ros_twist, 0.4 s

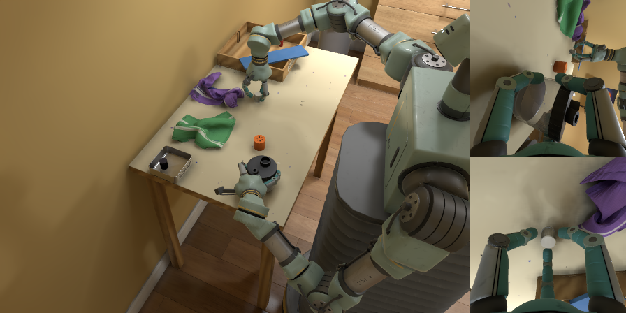R 529 -458 32, 0 0 -100, 70 -72 0, 39, tips 0 -28 146, 24 14 146, -24 13 146. L 457 -57 44, 24 -87 -42, 57 -23 79, 69, tips 0 23 145, 17 -5 143, -77 -40 141. Base. Camera 283 662 961, 20 -63 -75, -96 -28 -1

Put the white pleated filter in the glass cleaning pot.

right_twist: {linear: {x: 0.005, y: 0.003, z: 0.001}, angular: {x: 0.00, y: 0.00, z: 0.00}}
right_gripper: {position: 0.040}
right_thumb: {thumb_x: 0.000, thumb_y: 0.000, thumb_z: 0.000}
right_index: {index_x: 0.000, index_y: 0.000, index_z: 0.000}
right_middle: {middle_x: 0.000, middle_y: 0.000, middle_z: 0.000}
left_twist: {linear: {x: 0.000, y: 0.000, z: 0.000}, angular: {x: 0.00, y: 0.00, z: 0.00}}
left_gripper: {position: 0.054}
left_thumb: {thumb_x: 0.000, thumb_y: 0.000, thumb_z: 0.000}
left_index: {index_x: 0.000, index_y: 0.000, index_z: 0.000}
left_middle: {middle_x: 0.000, middle_y: 0.000, middle_z: 0.000}
cmd_vel: {linear: {x: 0.000, y: 0.000}, angular: {z: 0.000}}
